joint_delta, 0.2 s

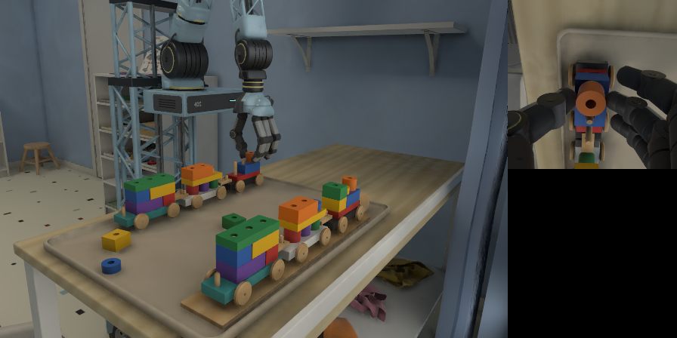R joints 16 23 -4 139 5 18 -21, 459 -138 106, 0 0 -100, 100 -6 0, 30, tips 0 -29 177, 30 34 178, 0 24 178, -30 34 178. Torso joints 485. Base. Camera 1096 -1063 357, -54 80 -26, 82 57 2

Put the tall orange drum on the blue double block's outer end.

R498492498500499508501511t500493499i500505500m500508500r500505500 B500500500
